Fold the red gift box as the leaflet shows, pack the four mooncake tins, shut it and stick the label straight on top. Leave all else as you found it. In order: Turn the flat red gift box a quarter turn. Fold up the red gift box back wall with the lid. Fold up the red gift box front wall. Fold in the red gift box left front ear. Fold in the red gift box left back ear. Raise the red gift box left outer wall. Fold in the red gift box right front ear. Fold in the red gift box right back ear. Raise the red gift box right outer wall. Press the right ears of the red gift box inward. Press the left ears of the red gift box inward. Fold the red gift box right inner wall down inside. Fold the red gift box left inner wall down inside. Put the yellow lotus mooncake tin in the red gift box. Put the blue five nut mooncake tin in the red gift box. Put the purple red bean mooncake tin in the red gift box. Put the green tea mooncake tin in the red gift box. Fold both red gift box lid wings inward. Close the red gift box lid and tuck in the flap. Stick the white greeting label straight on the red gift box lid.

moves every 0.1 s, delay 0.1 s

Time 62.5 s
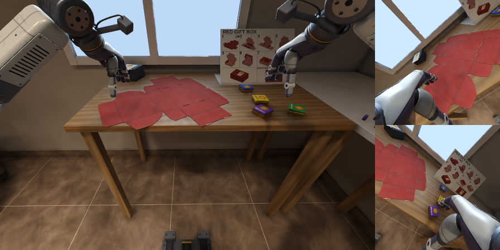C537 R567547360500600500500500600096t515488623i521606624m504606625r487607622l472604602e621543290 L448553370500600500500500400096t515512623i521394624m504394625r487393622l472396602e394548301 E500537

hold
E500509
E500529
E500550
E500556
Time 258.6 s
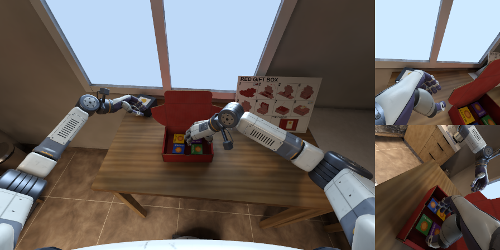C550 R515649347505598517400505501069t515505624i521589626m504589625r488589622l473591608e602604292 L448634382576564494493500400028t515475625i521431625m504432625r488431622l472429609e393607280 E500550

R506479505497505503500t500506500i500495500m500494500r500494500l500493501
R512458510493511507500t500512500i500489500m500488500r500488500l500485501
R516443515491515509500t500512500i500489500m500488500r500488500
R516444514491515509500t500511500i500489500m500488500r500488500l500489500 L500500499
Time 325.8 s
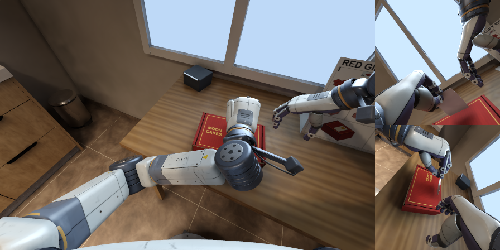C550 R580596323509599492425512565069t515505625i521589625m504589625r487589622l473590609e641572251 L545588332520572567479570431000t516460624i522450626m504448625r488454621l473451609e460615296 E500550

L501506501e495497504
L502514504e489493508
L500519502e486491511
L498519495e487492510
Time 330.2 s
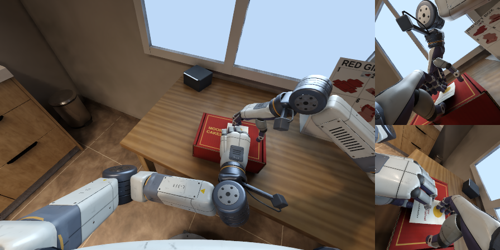C550 R554612333508600494425510565069t515505625i521591625m504588625r487589622l473590609e627594273 L542610322518572567482569430028t515479623i521435626m504436625r487435621l472433609e453621292 E500550

Rm500505502 L497501490t499499501
Ri501500500 L493500484500501500500t499498501
R501507499i500499500 L489500484499502500500t500498501e492502498
Ri500498500 L482499494498505501500t500496501
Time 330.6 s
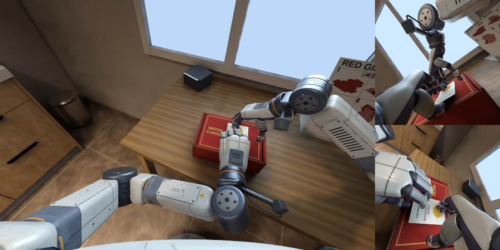C550 R554612333508600494425510565070t515505625i521591625m504588625r487589622l473590609e626594272 L541610318518572567481569430027t514478624i521435626m504436625r487435621l472433609e452622291 E500550

Rm499506501 L474498510496510502500
L467497523495514502500t500498500
L463496528495515502500t500497500e431477513
Rm500506502 L466498526496514502500e434473510
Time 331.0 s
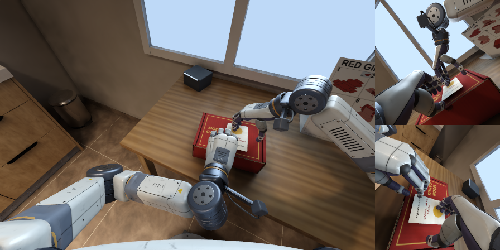C550 R554612333508600494425510565069t515505625i521589625m504588625r487589622l473590609e627594272 L531609321525576560470565430022t515473625i521435626m504436625r487435621l472433609e431617294 E500550

L473503521496511502500
R500507494 L483508514497508501500
R496507483m500507502 L492512507
R493507472 L498512502
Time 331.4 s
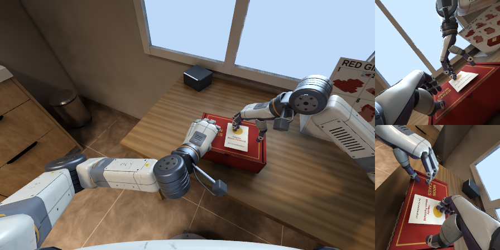C550 R554612333508600495425510565069t515505625i521589625m503589625r487589622l473590609e627594272 L522610327531579553460562432021t515471625i521435626m504436625r487435621l472433609e417611295 E500550

R491507466
R488507468m502501502
R484508474m503497502 Lt501505501
R483507488m503495501 Lt501506501
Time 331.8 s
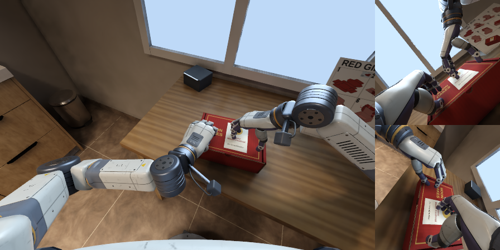C550 R551612323508600495425509566073t515505625i521589625m501597626r487589622l473590609e629593268 L521612327532579553459562433016t514467624i521435626m504436625r487435621l472433609e415611294 E500550

R485507504m504496501 Lt501507501
R492506518m504499501 Lt501508501
R500506527 Lt501509501
R508505532m501508501
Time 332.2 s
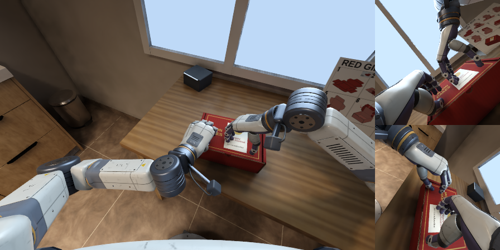C550 R545613322508599494425510565066t515505625i521588625m505583625r487589622l473590609e625596273 L521612327532579553459562433016t515467623i521435626m504436625r487435621l472433609e415611294 E500550

R511506534m500510501 Lt501510502
R516506528m500511501 Lt501510502
R522506518m500511501 Lt501511503
R529506507m498510502
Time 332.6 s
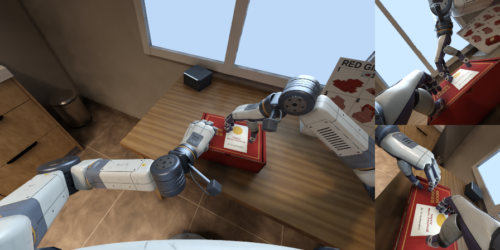C550 R549612334508599494424510564068t515505625i521589625m507586625r487589622l473590609e624595276 L521612327532578553459562433017t515468623i521435626m504436625r487435621l472433609e415611294 E500550

R533507498i500500501m497508502 Lt500512503
R528507489m496503502 Lt500513502
R518508480m494495502
R505508472i500499500m495489502 Lt500514502
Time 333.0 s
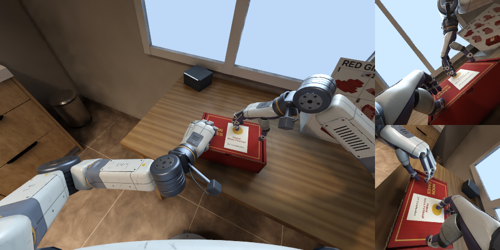C550 R557612333507600495424509564076t515505625i521589626m508603625r487589622l473590609e629592270 L521612327532578553460562433017t516468624i521435626m504436625r487435621l472433609e415611294 E500550

R497508468m498485502 Lt500514502
R494508466m501483501
R493507466m502483501 Lt500514502
R494507472m502486500
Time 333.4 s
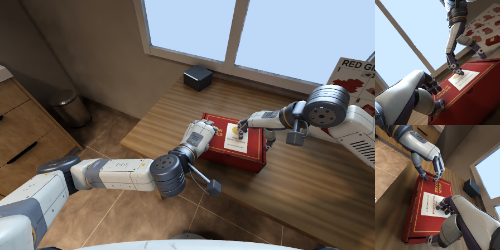C550 R557612323507600495425509565072t515505624i521588626m501596625r487589622l473590609e633589262 L521612327532578553459562433018t515469624i521435626m504436625r487435621l472433609e415611294 E500550

R497506484m502490500
Lt500515502
R501505498i501499500m501500500
Ri502499500m501506500
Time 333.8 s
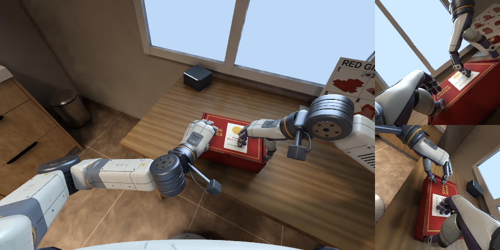C550 R555613316508600494425510565066t515505625i520590625m503581625r487589622l473590609e635587260 L521612327532578553459562433019t515470624i521435626m504436625r487435621l472433609e415611294 E500550

R501503498t500495500i502504500m501512500r500505500l499505498 L501504501t500522502i500494500m500493500r500494500l500494500
R503490499498500498500t500484499i502513500m501519501r500517500l499513494 L500494501t500537499i500482500m500483500r500482500l499482500
R507476500499501499500t500484499i502516499m500524500l500512495 L497482502499500501500t501553494i499473500m500471500r500473501l500474499
R523467501501504501500i500511499m500520499 L485476506497502502500t501563485i500466499m500464500r501469502l499474496e487478512
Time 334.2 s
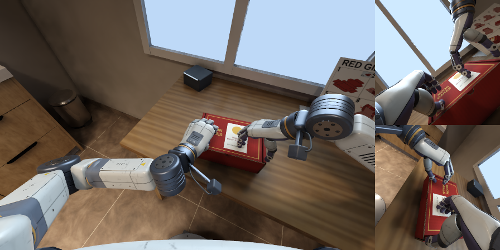C550 R555612315508599493425511565079t515499625i521595626m504592626r487595622l473593608e635587260 L521610327532578553459562433030t516475625i521429626m504429626r487429621l472426609e415611294 E500550

R539468499502507503500t500496499i500504499m500508499r500504500l499507496 L474476511495504504500t502551481r501476500l501483494e471467510
R541474498502507503500i499501500m500499500l499504498 L471480512495505504500t500533483i500487498r500485499l501489494e465466505
R532480497502505502500 L476483510496504503500t499506496i500496499r500493498e470472501
R524486499502504501500e506404460 L480488509497503502500t497486508
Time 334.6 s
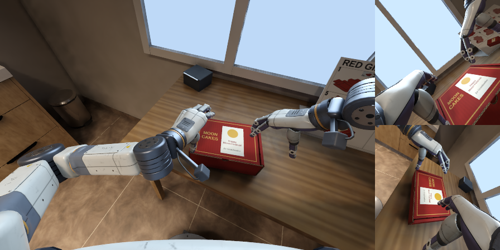C550 R567600315505600495430508571096t515488623i522606624m504609625r487607622l472604602e642570249 L513602330531582548454557432096t518533613i521395625m504394626r488396622l472402605e407601297 E500550

R524487501502504501500 L481490511497503502500t497482509
R531483500503506502500 L475488513496504503500t498483508l499496498
R542476498504508504500 L467483516494506504500t499490504
R540478498504507503500 L461478519493507505500
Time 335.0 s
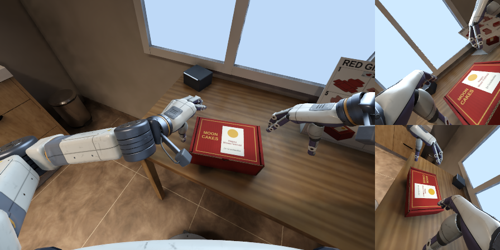C550 R578593314503600498434503575096t515488623i521604625m504606625r487607622l472605602e640532229 L504597334531586541448551431096t515515622i521395624m504394626r488393621l473398603e393588295 E500550

R523488499502504502500 L459476520493507505500
R506498500 L468481516495506504500
R500501501 L483491510
hold
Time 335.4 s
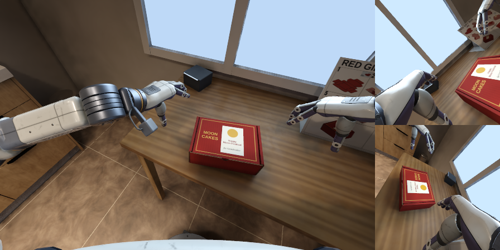C550 R587589315500600501438499579096t515488623i521604625m504606625r487607622l472605602e638529224 L491589341529590533440543433096t515513623i521395624m504394626r488393621l472396602e383577291 E500550

hold
L501500499
hold
Rt500501501i500499501m500499500r500499500l500499501
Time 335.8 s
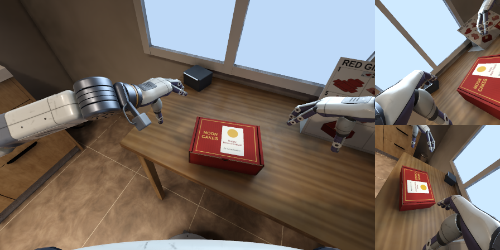C550 R586589314500600500438500579096t515488623i521604625m504606625r487607622l472605602e638529224 L490589341529590532439543433096t515513623i521395624m504394626r488393621l472396602e382576290 E500550

R487505500499498499500t500512502i500488501m500488500r500488500l501491505 L509505498500498500500
R467512500498494498500 L525511494500496500500e523512520
R459516500497492498500t500514501i500488500m500489500r500489499l501492504 L532514492500495500500
R467513501498494499500i500497500r500496500l500496502 L527511495501496499500
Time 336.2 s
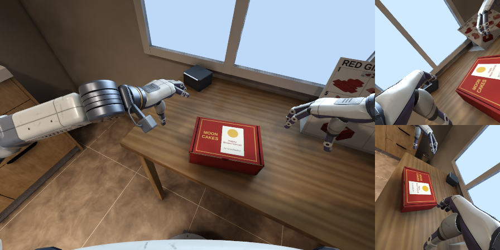C550 R579591314502600499435502576082t515497625i521593626m504596625r487596622l473596606e641535233 L495591340528590533442543431096t515513623i521395624m504394626r488393621l472396602e389579296 E500550

R478509500499496499500i500497500m500495500r500496500l500496502e507528523 L518508496501497499500
R482505498500497499500m500495500r500496500e498490515 L514506495501498499500
R481506499499497499500t500500498e487452517 L513505495500498500500
R478507500499496499500t500499500i500497500m500497500e481439521 L515507496500497500500
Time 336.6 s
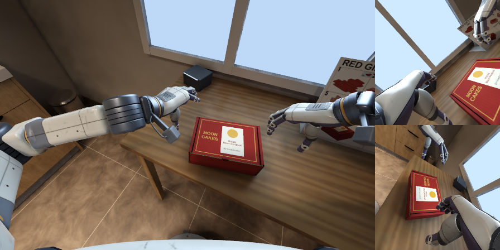C550 R570595314504600497431504572070t515504625i521589626m504590625r487591622l473592608e640533240 L502594338527590535445544429096t515513623i521395624m504394626r488393621l472396602e395584299 E500550

R468511502498494498500t500501500i500500499m500499500e476443536 L522510496500496500500
R459515501498493498500t500500499i500501500e469450550 L531514493501495499500
R451519500497491498500t500503500i500501500e460453562 L537516491501494499500
R447520499497490498500t500500499m500501500e455463566 L537518491501494499500
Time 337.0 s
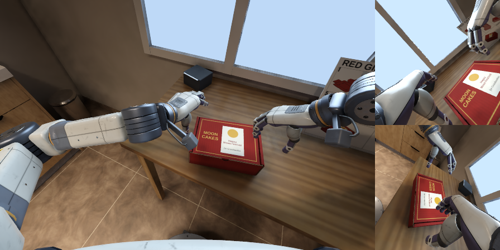C550 R560598314507600495426508567069t515505625i521588625m504588626r487590621l473592608e633517251 L510598336526590536448544427096t515513623i521395624m504394626r488393621l472396602e404588303 E500550

R454521500498492498500t500499500e463483558 L528519494501495500500
R468522500499495499500t500499500e478502545 L516520496
R484521500500498500500e494514529 L506519498
R495517500500499501500e502517517 L501516499
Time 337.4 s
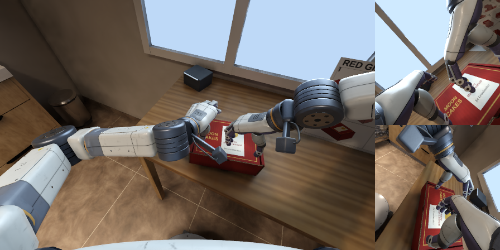C550 R542607313510599493420513558069t515505624i521589626m504589625r487590621l473592608e618509276 L521606334524589539453545424096t515513623i521395624m504394626r488393621l472396602e418596306 E500550

R499515500e506518511 L500512499
R500514500e506518508 L499507500
R505511500e509513500
R514507499e512509490
